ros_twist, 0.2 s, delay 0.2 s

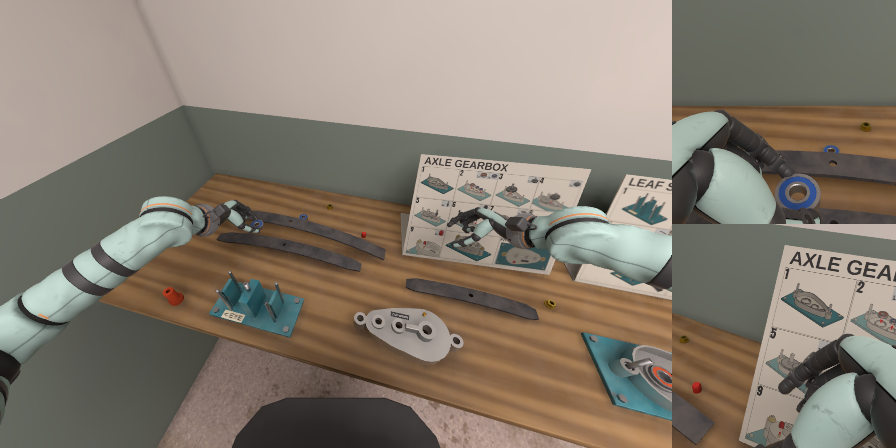R 473 -265 192, 11 63 -77, 98 -18 0, 32, tips 12 8 105, 13 70 106, 5 36 62. L 522 208 169, 16 -60 -79, -97 -26 0, 17, tips 13 -18 105, 13 -58 105, 5 -37 55. Base. Head 0 41. Camera 122 8 589, 69 0 -73, 0 -100 1

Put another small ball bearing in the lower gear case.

right_twist: {linear: {x: -0.004, y: -0.036, z: -0.007}, angular: {x: 0.03, y: -0.01, z: 0.00}}
right_gripper: {position: 0.032}
right_thumb: {thumb_x: 0.000, thumb_y: 0.000, thumb_z: 0.000}
right_index: {index_x: 0.000, index_y: 0.000, index_z: 0.000}
right_middle: {middle_x: 0.000, middle_y: 0.000, middle_z: 0.000}
left_twist: {linear: {x: -0.004, y: -0.034, z: 0.009}, angular: {x: 0.03, y: -0.01, z: 0.00}}
left_gripper: {position: 0.002}
left_thumb: {thumb_x: 0.000, thumb_y: 0.000, thumb_z: 0.000}
left_index: {index_x: 0.000, index_y: 0.000, index_z: 0.000}
left_middle: {middle_x: 0.000, middle_y: 0.000, middle_z: 0.000}
cmd_vel: {linear: {x: 0.023, y: 0.080}, angular: {z: 0.10}}
head: {pan: 0.00, tilt: 0.00}
